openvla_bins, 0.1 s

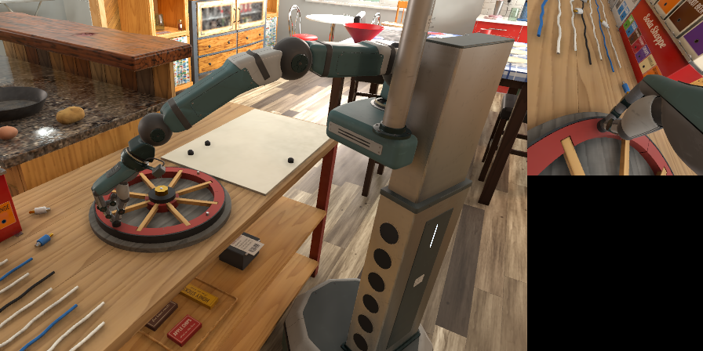R -357 97 921, -6 87 49, -93 13 -34, 0, tips 15 41 124, 17 53 125, 6 43 68. Base. Camera 617, 5 -87 -49

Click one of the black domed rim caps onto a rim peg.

128 131 129 128 128 128 1 128 128 128 128 128 128 128 128 128 128 128 128
